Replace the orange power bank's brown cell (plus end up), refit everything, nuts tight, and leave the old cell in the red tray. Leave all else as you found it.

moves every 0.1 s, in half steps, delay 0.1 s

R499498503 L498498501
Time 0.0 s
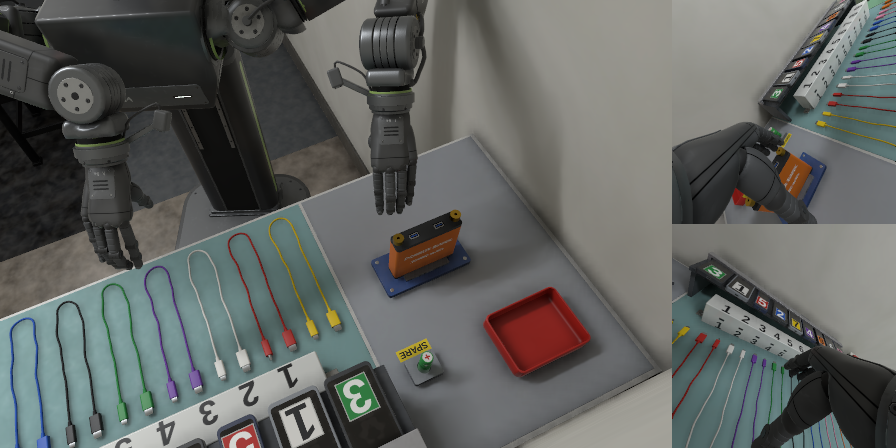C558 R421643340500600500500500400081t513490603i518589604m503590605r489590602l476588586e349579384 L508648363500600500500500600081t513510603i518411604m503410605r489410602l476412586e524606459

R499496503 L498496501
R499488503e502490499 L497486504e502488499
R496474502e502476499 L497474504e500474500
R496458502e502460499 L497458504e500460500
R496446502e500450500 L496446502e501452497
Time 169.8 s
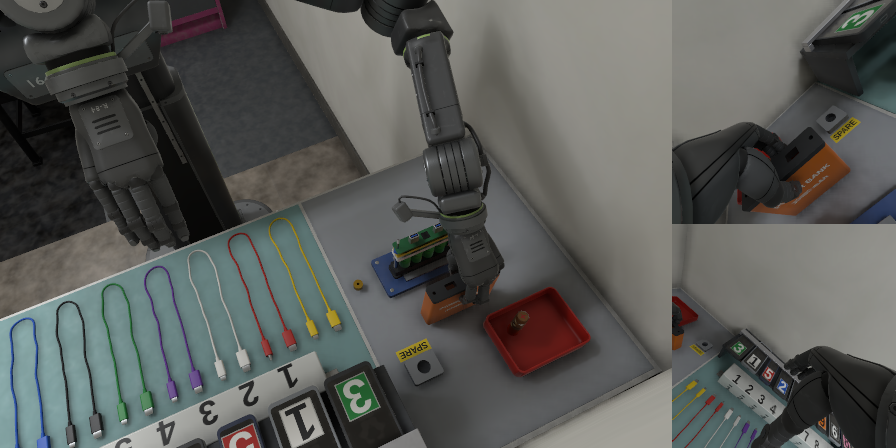C558 R450597323500600500539500408081t513490603i518589604m503590605r489590602l476588586e367532336 L538671328500600500460500592023t513479604i520443605m505443605r492466553l483467548e515610422

L496450505r500500498l500500498
L491434509
L484420522r499500498l500499498
L475406535
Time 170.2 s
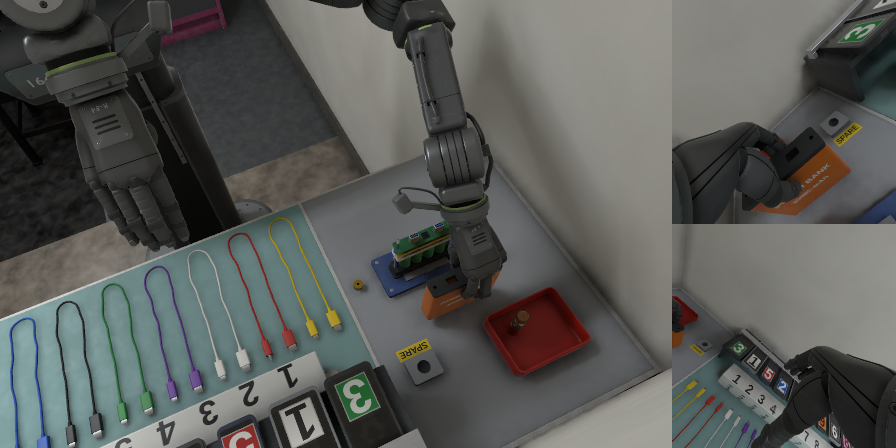C558 R450597323500600500539500408081t513490603i518589604m503590605r489590602l476588586e367532336 L537665329500600500460500592023t513479604i520443605m506443605r492466551l482467545e516607424

L468398548r500500498l500499498
L464390557
L458394564
L453408571r500499499l500499499
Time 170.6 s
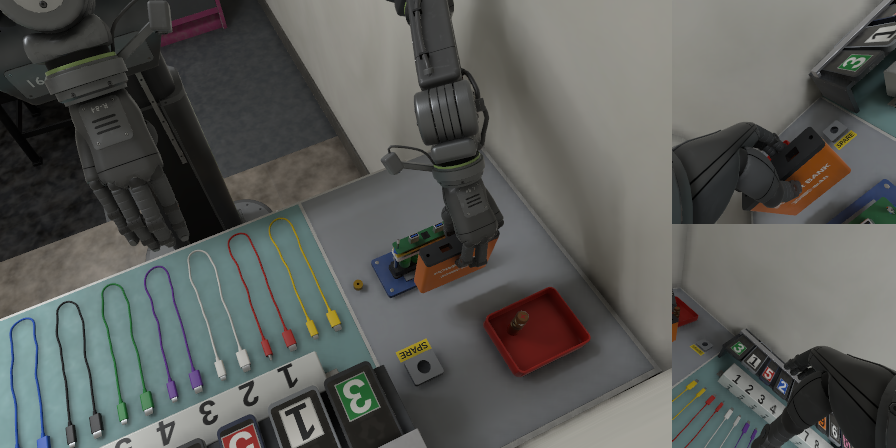C558 R450597323500600500539500408081t513490603i518589604m503590605r489590602l476588586e367532336 L533649335501600500460500592023t513479604i520443605m506443605r492466548l482466544e518600432

L454438568
L463472555
L474496538503500501500
Lr499499499
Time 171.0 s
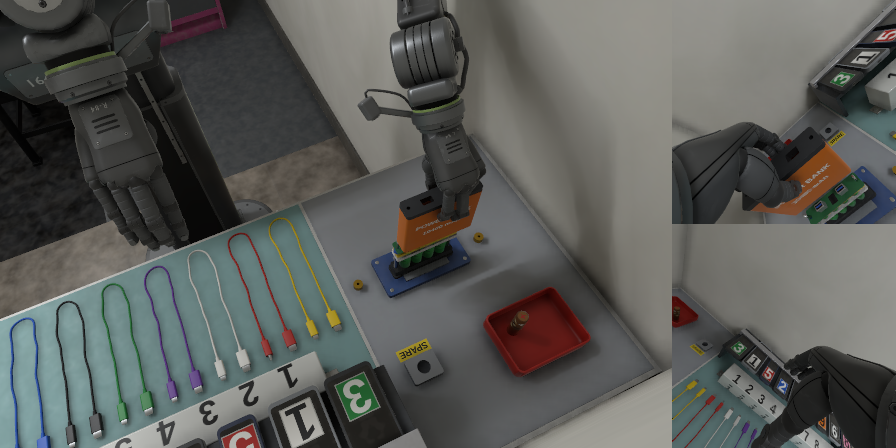C558 R450597323500600500539500408081t513490603i518589604m503590605r489590602l476588586e367532336 L527638346501600500460501592023t513479604i520443605m506443605r492465548l482465543e517592443

L491502509
hold
hold
L496498502
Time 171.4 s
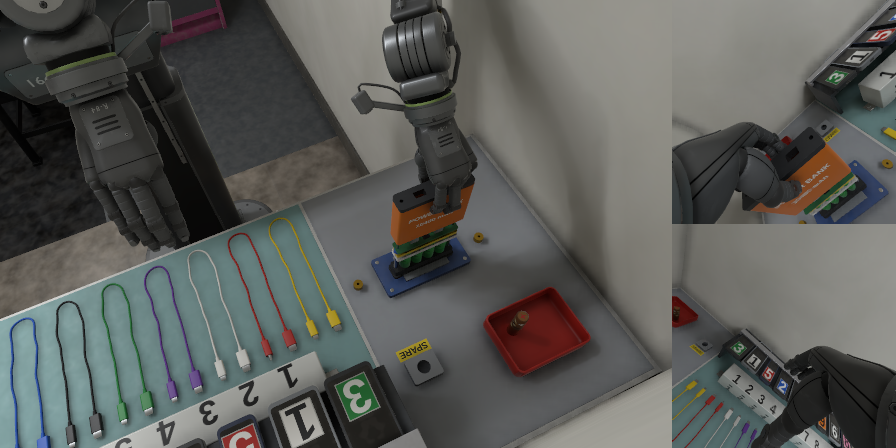C558 R450597323500600500539500408081t513490603i518589604m503590605r489590602l476588586e367532336 L525639348501600501460499592023t513479604i520443605m506443605r491465547l482465543e517591445

hold
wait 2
L498512501499498498500
L498526501497496499500
L496536502
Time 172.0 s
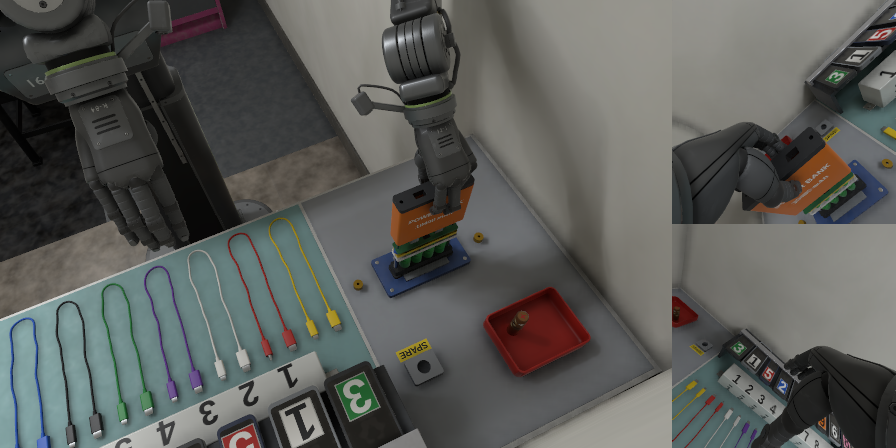C558 R450597323500600500539500408081t513490603i518589604m503590605r489590602l476588586e367532336 L525640348501600501460500591023t513479604i520443605m506443605r491465547l482465543e517592445

L496538502497498499500
L497532504
L498522501499500498500
L498518501
